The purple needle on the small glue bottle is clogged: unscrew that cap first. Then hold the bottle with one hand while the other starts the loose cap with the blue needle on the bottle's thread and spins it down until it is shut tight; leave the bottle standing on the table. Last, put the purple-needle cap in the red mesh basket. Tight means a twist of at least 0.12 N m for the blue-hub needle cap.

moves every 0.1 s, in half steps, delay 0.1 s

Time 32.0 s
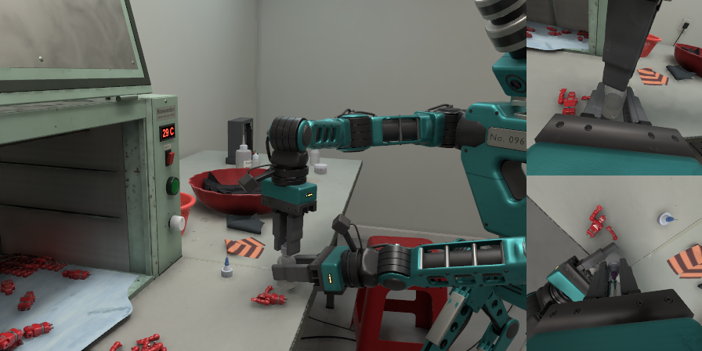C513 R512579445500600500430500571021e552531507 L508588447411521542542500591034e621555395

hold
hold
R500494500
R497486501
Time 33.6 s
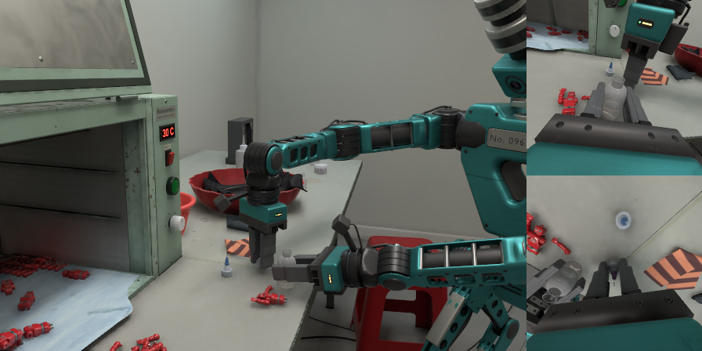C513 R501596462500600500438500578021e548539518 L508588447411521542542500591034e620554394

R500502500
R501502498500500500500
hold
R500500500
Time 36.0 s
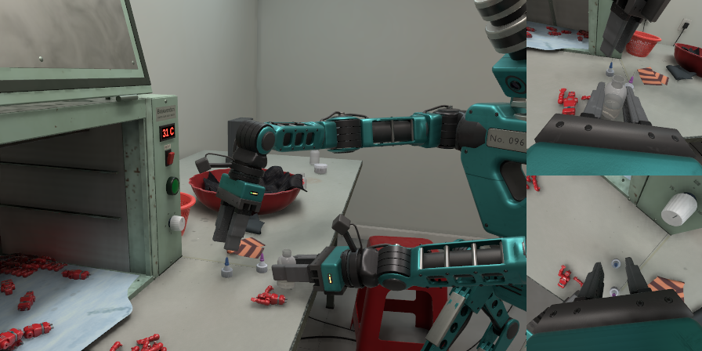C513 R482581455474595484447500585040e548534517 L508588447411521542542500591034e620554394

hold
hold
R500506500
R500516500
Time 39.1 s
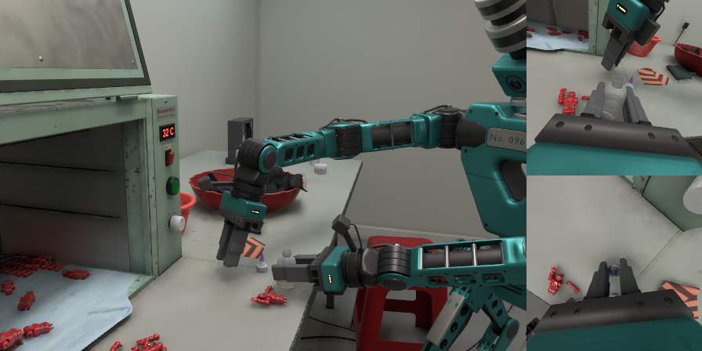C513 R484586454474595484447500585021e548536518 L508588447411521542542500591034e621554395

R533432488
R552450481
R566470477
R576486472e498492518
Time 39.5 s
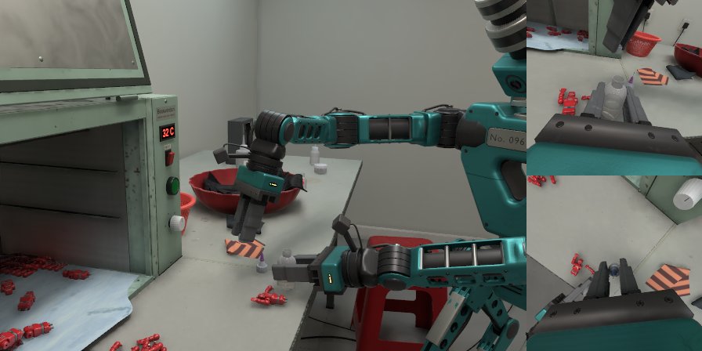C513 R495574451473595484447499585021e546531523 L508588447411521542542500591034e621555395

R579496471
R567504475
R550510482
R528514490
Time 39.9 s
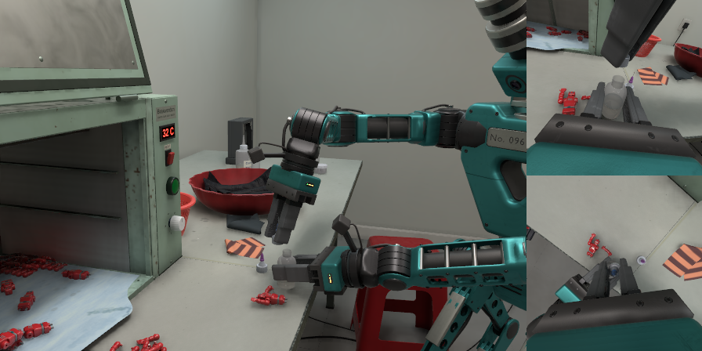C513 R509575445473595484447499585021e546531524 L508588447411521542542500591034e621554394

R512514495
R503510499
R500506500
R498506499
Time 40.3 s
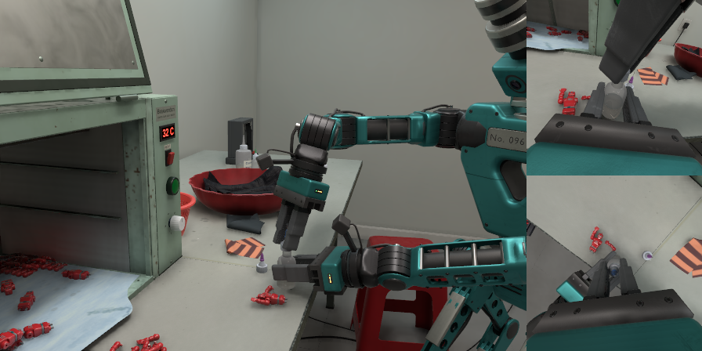C513 R511577445474595484447500585021e546533524 L508588447411521542542500591034e621554394

R497506501
R501506503
R505506504
R506506500
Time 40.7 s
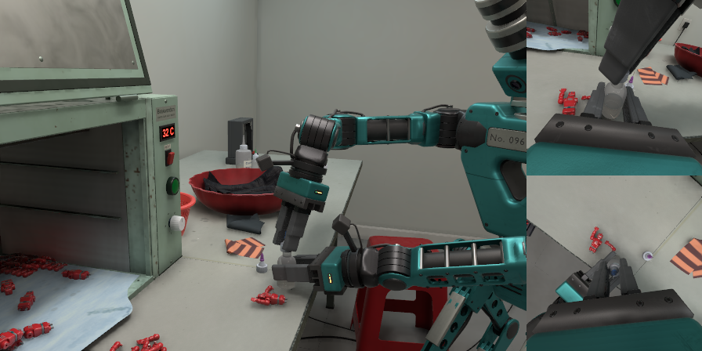C513 R511577445473595484447500585021e546533524 L509588447411521542543500591034e621554395

R504506495
R500506494
R497502495
R496500501
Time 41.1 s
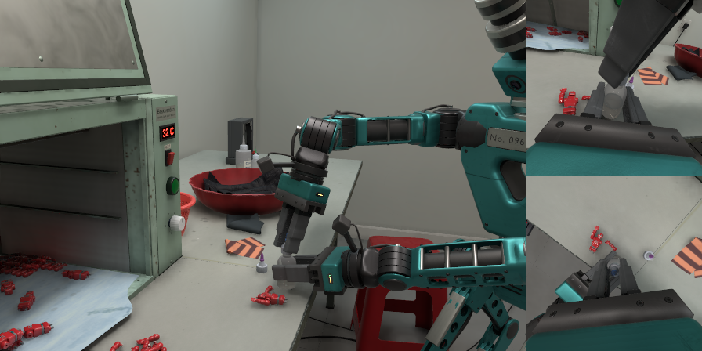C513 R511578444474595484447499585021e546533523 L508588447411521541542500591034e621554394

R497500503
R499500504
R502502501
hold
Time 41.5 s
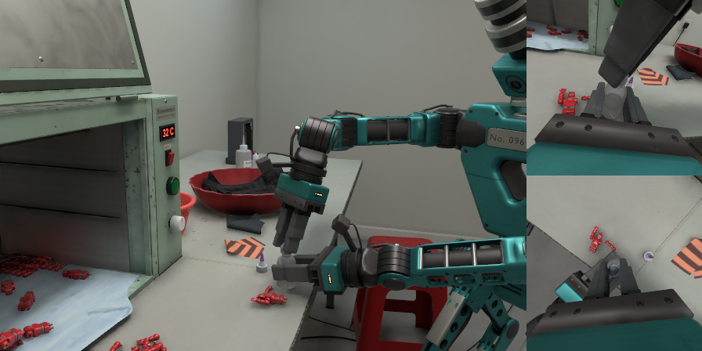C513 R511578445474595484447500585021e546533524 L508588447411521542543500591034e620554395

hold
hold
hold
R500502500
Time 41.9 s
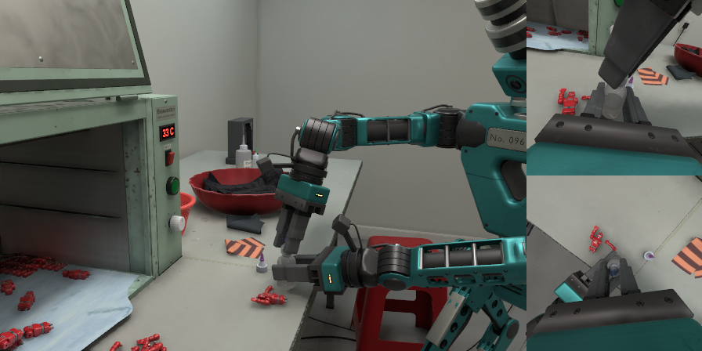C513 R511578445474595484447500585021e546533524 L508588447411521542542500591034e621554394

R500504500500500500510
R500504500
hold
hold
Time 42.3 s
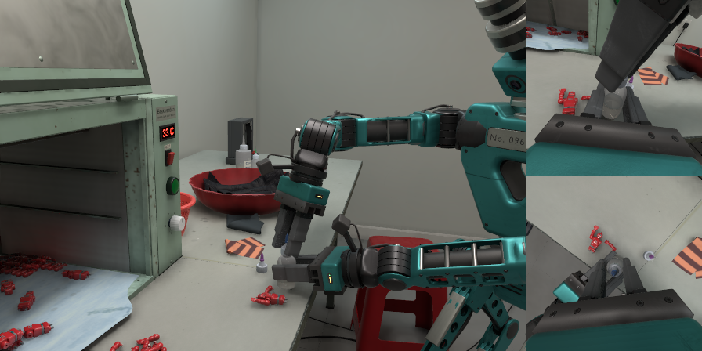C513 R511579445474595484447500585031e546534524 L508588447411521542542500591034e621554394

hold
R500500500501500498500
R502500501504498495500
R502502501507496490500
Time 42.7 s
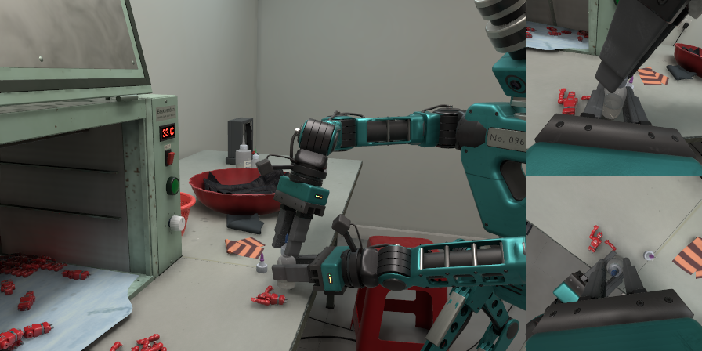C513 R511579445476596485447500585031e546534523 L508588447411521542542500591034e621554394

R502502501509494484500
R502502501512492481500
R504502501515490480500
R504502501515492480500
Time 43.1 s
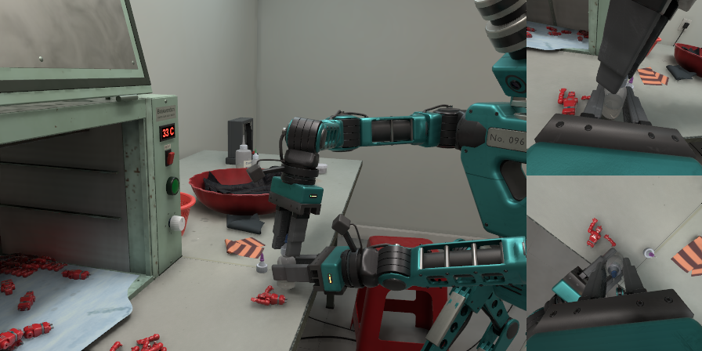C513 R512580445490599493442499581031e548532515 L508588447411521542542500591034e621554395

R504502501512494483500
R502502501507496490500
R500500500504498493500
hold
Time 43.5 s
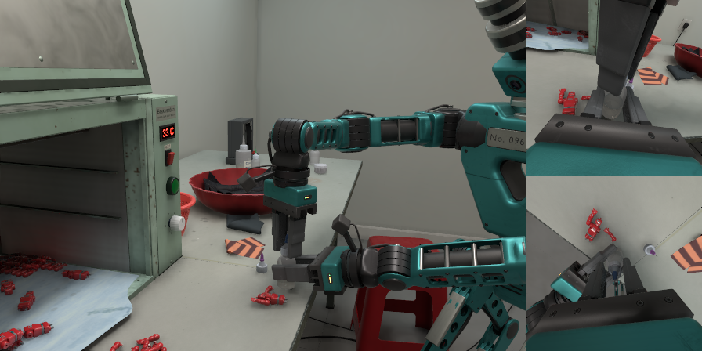C513 R512580445500600500439500579031e552531507 L508588447411521542542500591034e621554395

R500500500
hold
R499500502500500500485
hold
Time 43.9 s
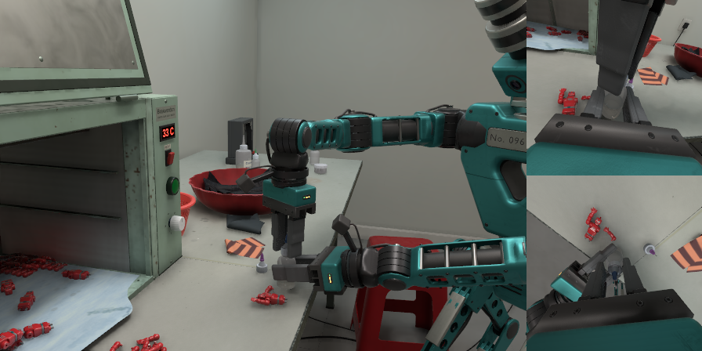C513 R512580445500600500439500579031e552531507 L508588447411521542542500591034e621554395

hold
hold
hold
hold
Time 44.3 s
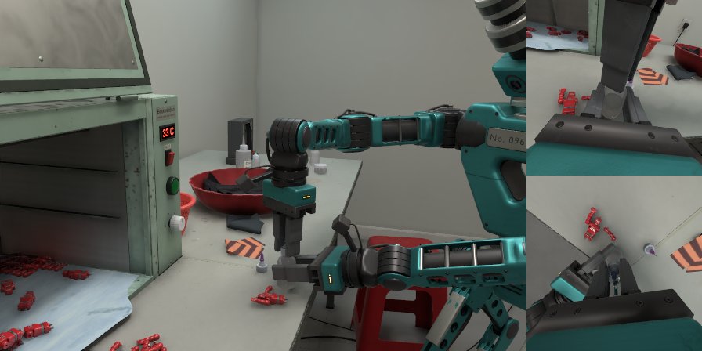C513 R512580445500600500439500579021e552531507 L508588447411521542542500591034e621554394

hold
hold
R500500500500524500500
R500500500500550500500
R500500500500574500500
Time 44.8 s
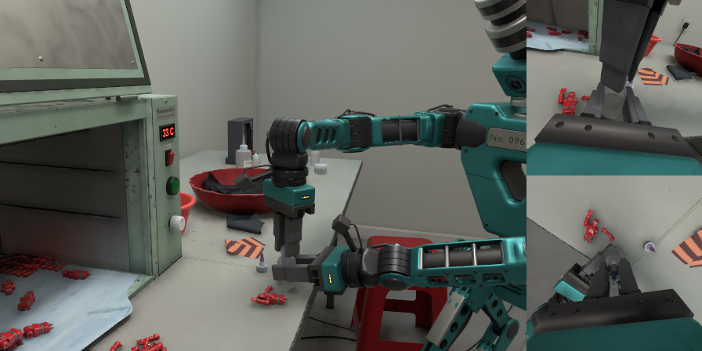C513 R512580445500600500455500589021e552532507 L508588447411521542542500591034e621554394

R501500498500592500500e499498497
R501500498500602500500
R500500500500602500500
R500502500500602500500
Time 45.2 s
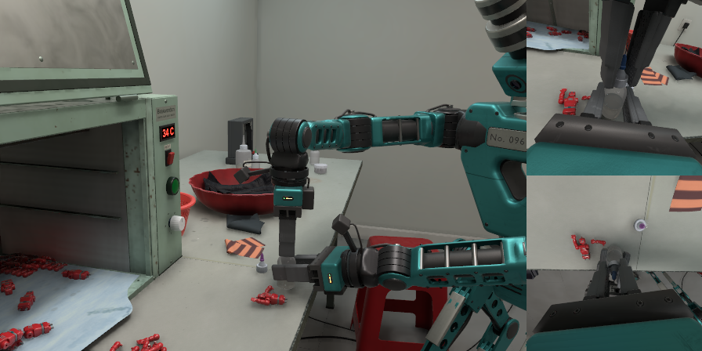C513 R512580445500600500527500596021e552532507 L508588447411521542542500591034e621554395

R500502500500604500500e498498499
R500500500500604500500
R500500500500602500500
R500502500500602500500
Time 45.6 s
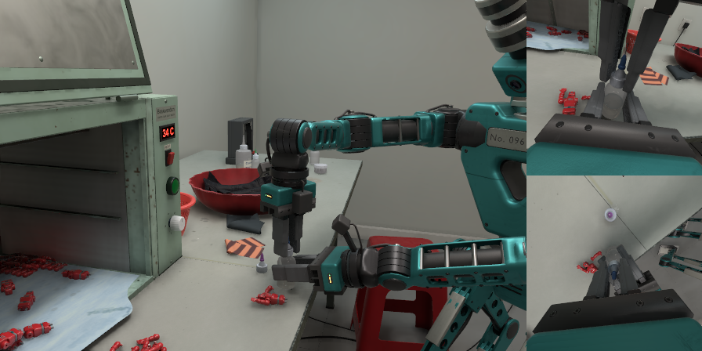C513 R512580445500600500587500549021e552532507 L508588447411521542542500591034e621554395

R501502498500604500500
R500502500500604500500
R500502500498602499500e497500503
R500502500498602499500
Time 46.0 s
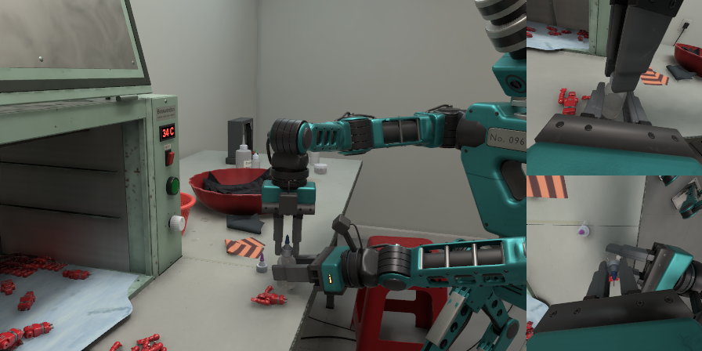C513 R512580445500600500596500473021e552533507 L508588447411521541542500591034e621554394

R500502500500604500500
R501502498500604500500
R501502498500602500500
R498502499497602501500e496498505
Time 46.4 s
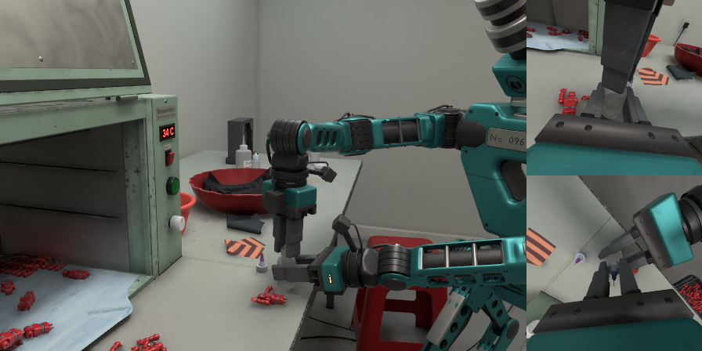C513 R513580445500600501549501413021e552533506 L508588447411521542542500591034e621554394

R498502499497602501500
R498502499500602500500
R501502498500602500500
R501502498499604502500
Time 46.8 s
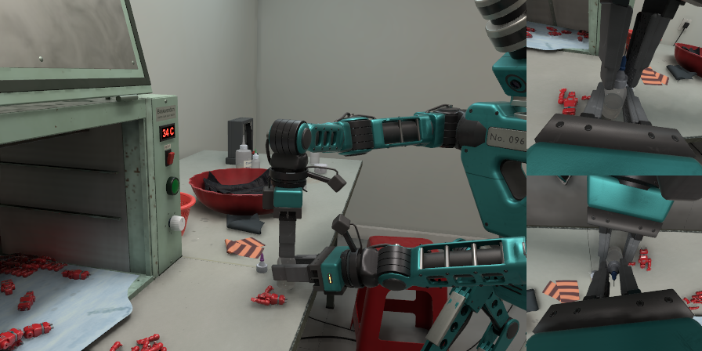C513 R512580445500600501474501403021e552533506 L508588447411521542542500591034e621555395

R500502500499604502500
R498502499497602501500e496500505
R498502499497602501500
R498502499499602502500
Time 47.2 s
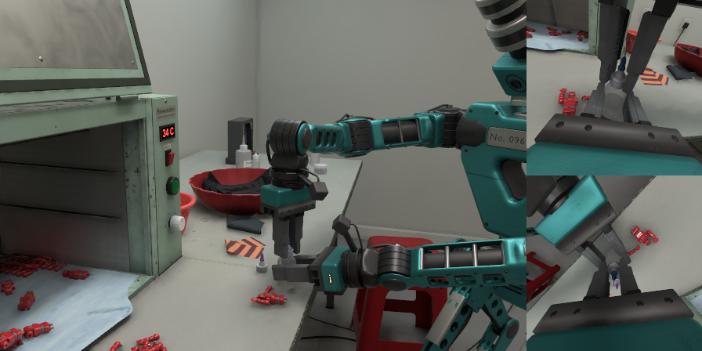C513 R512580445500600500413500450021e552534507 L508588447411521541542500591034e621555395

R501502498500602500500
R500502500500590500500
R500502500499572502510
R498502499499542502500
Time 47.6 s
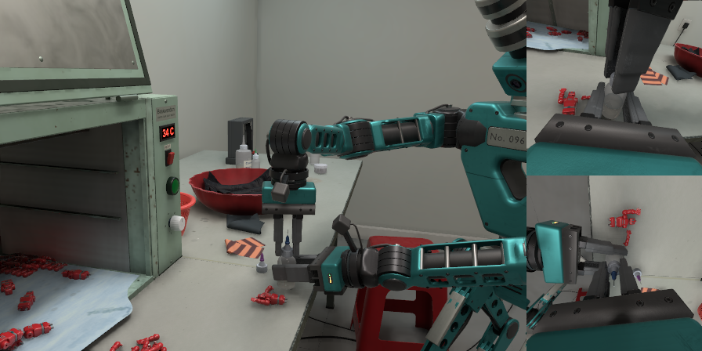C513 R513581445500600500401500515021e552535507 L509588447411521542542500591034e621555395

R498502499500514500500
R500500500500502500500
R500498500500496500500
R500500500500478500500
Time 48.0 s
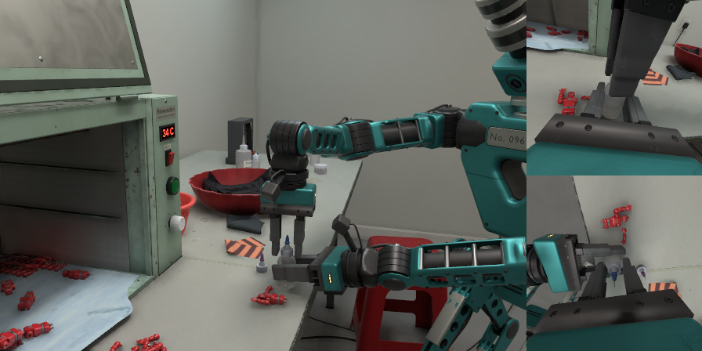C513 R512581445500600500402500521031e552535506 L508588447411521542543500591034e621555395

R501500498500456500500e499490504
R500500500500434500500
R499498502500418500500
R500500500500412500500
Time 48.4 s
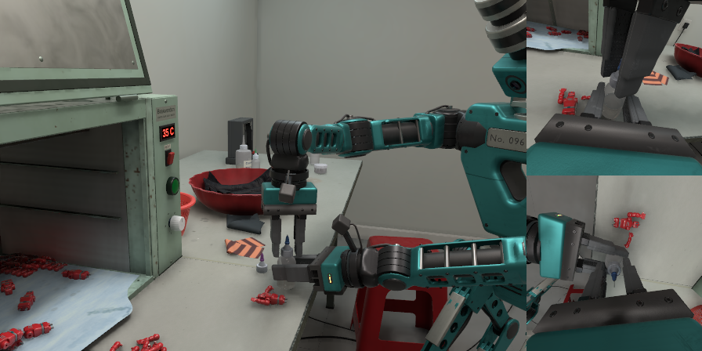C513 R512581445500600500403500474031e552534507 L508588447411521542542500591034e620554394

R500500500500410500500
R500500500500408500500
R500500500500410500500
R500500500500420500500
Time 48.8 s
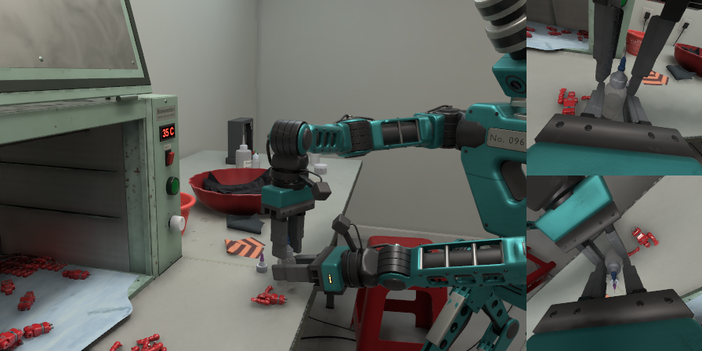C513 R512581445500600500442500418031e552534507 L508588447411521542542500591034e620554394

R500500500500436500500
R500500500501464498500
R500500500501488498500
R501498498500498500500
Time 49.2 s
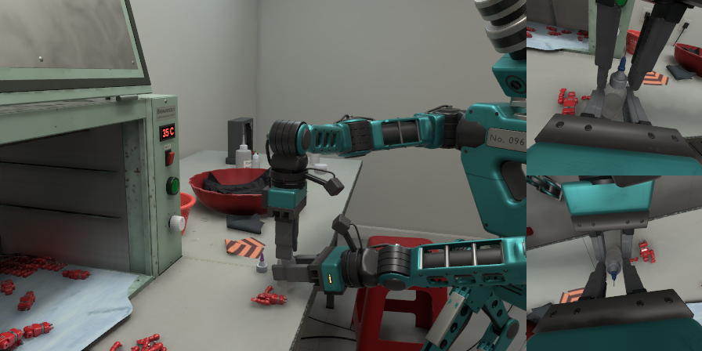C513 R512581445500600500470500405031e552534506 L508588447411521542542500591034e620554394

R500500500500500500485
hold
hold
hold
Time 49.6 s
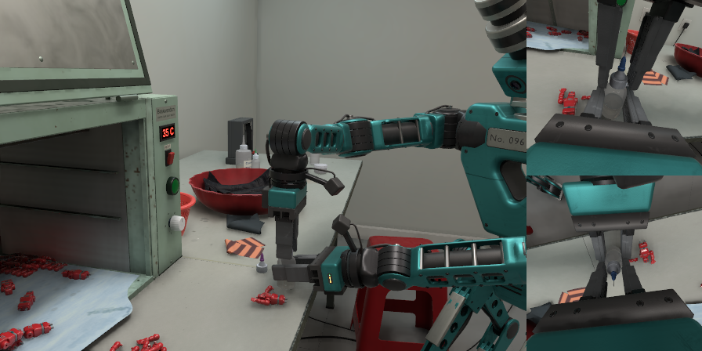C513 R512581445500600500470500405022e552534506 L508588447411521541542500591034e621554394

hold
hold
hold
hold
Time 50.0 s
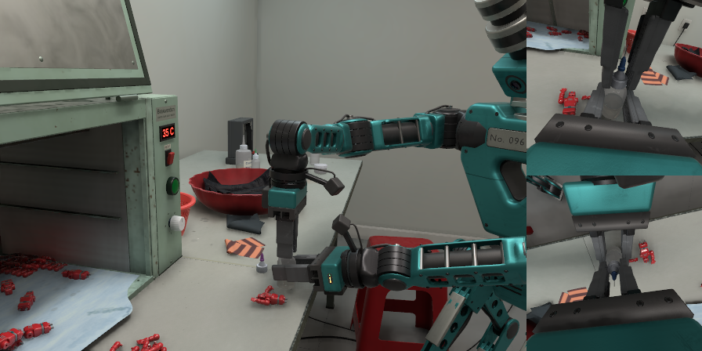C513 R512581445500600500470500405021e552534506 L508588447411521541542500591034e621554394

R500500500499534502500e496494505
R500500500499566502500
R500500500500576500500
R501500498500574500500
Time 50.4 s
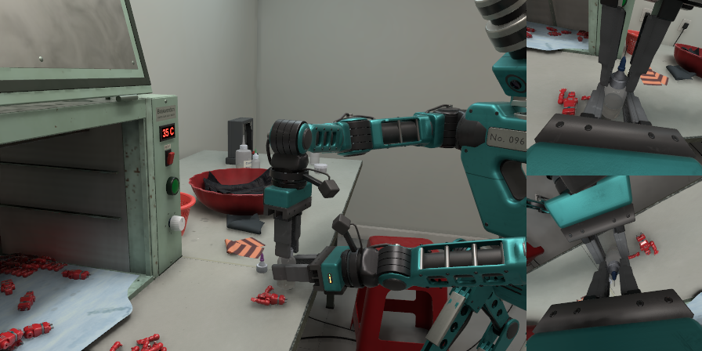C513 R512581446500600500436500424021e552534507 L508588447411521542543500591034e621555395

R501500498500562500500
R500500500500546500500
R498500499500534500500
R498500499500524500500
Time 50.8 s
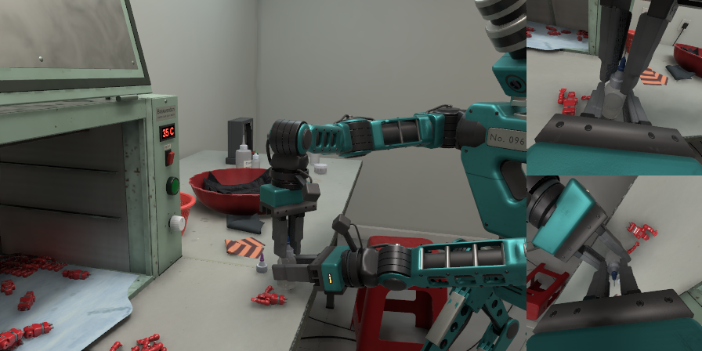C513 R513581445500600501412501452021e552534506 L509588447412521542543500590034e621555394

hold
hold
R500500500500500500500
hold
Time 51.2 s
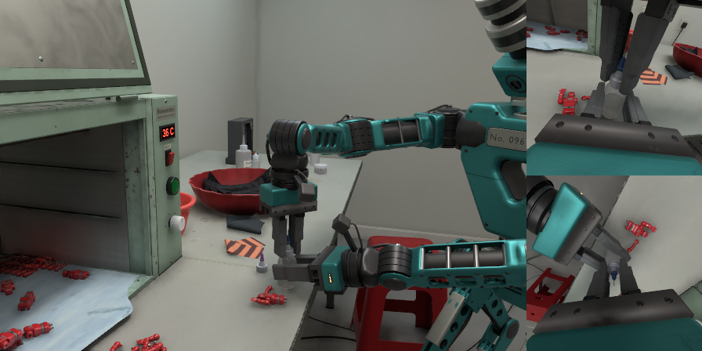C513 R513581446501600501411501454021e552534506 L509588447412521543543500590034e621556394

hold
hold
R500500500500500500500
hold
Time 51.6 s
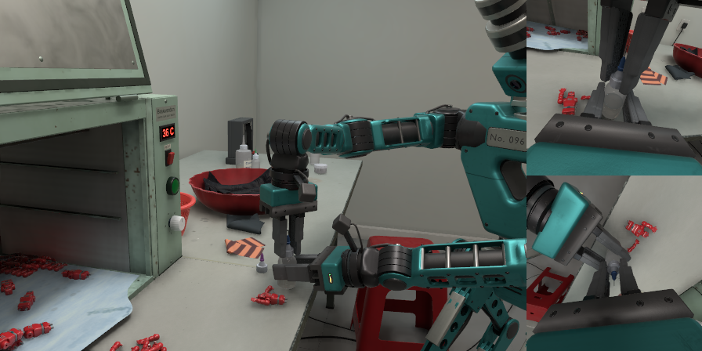C513 R513581446500600501411501454021e552534506 L509588447412521542543500590034e621555394

hold
hold
R500500500500502500519
hold
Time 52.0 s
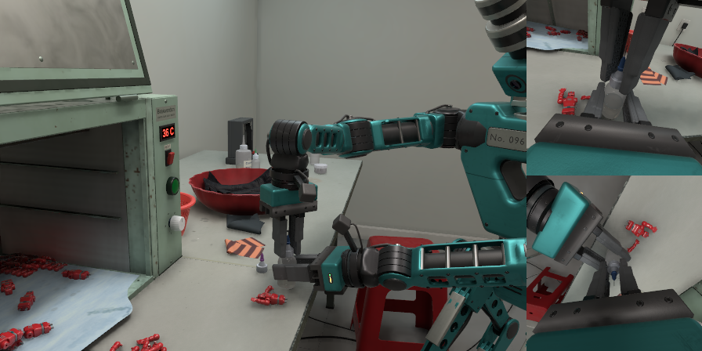C513 R513581446500600501411501454021e552534506 L509588447412521542543500590034e621555394

hold
hold
hold
hold
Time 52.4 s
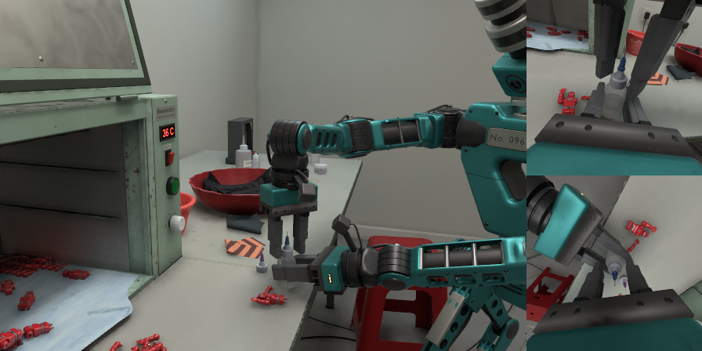C513 R513581446500600501411501454040e552534506 L508588447411521542542500591034e621554395

R499490497500498500500 L500500500500500500522
R499478497497496501500
R499460497497488501500
R497446501500478500500
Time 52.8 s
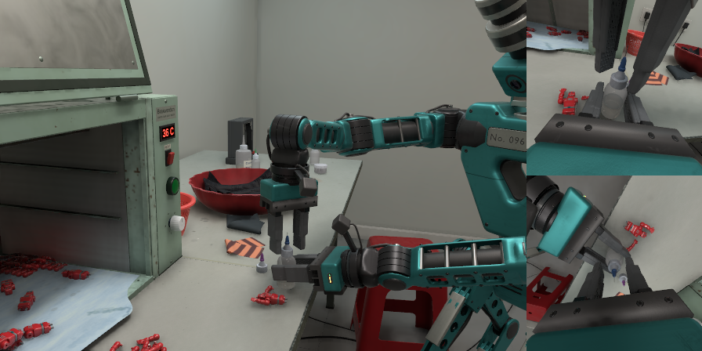C513 R512576445500600500413500451040e552532506 L508588447411521542542500591047e621554395

R499444502501472503500
R498452506503468505500
R494472511504468508500
R492492512505468512500 L503500499
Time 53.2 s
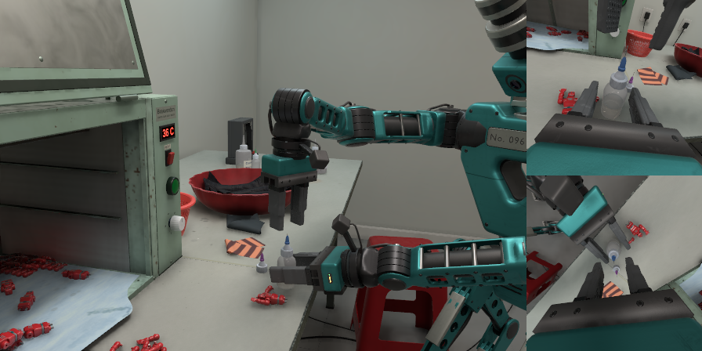C513 R512566446496600501427498432040e552527507 L508588447411521542542500591056e621554395

R490506518504466514500 L508498496
R490512518503468516500 L513498492
R490514518505468516500 L520498490
R490514518506468514500 L525496489
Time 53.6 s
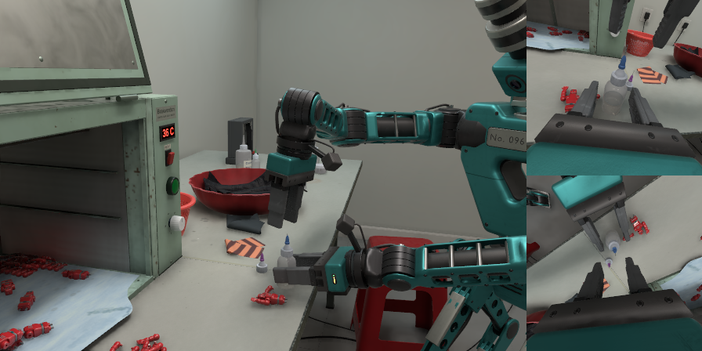C513 R510568450484599502447493415040e549530514 L511588446411521542542500591056e622552392

R488514517505468516500 L530494486
R488514517505468516500e486504537 L532496485
R491512516505468516500e488502538 L535496484
R491512516505468516500e490504539 L535494484
